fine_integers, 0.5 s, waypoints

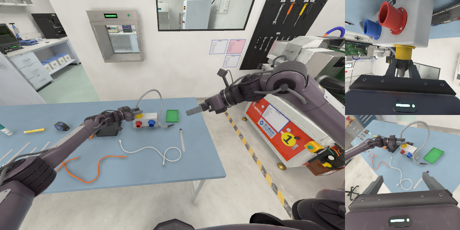R 486 -200 332, 45 62 -64, 61 -74 -28, 110. L 770 75 141, 57 -76 -30, 80 60 -1, 30. Camera 132 -19 642, 73 -16 -67, -21 -98 0
48587,-20038,33174,-23597,-6794,-9099,11000,77003,7503,14077,8527,17309,-6347,3047

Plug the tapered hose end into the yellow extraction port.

48888,-20012,33092,-23610,-6790,-9089,11000,76904,7485,13164,8574,17561,-6342,0
